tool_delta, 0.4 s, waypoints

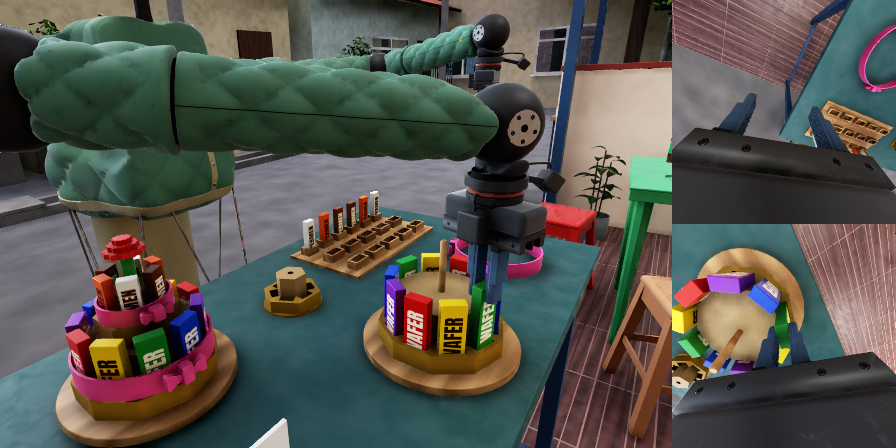R 181 267 470, 0 100 0, 56 0 -83, 15. L 394 124 1139, 0 100 0, -48 0 -88, 74. Base. Camera 391, -1 34 94, 100 4 0

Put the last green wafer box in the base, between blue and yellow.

R500500510500500500494 L500500500500500501500 B500500500
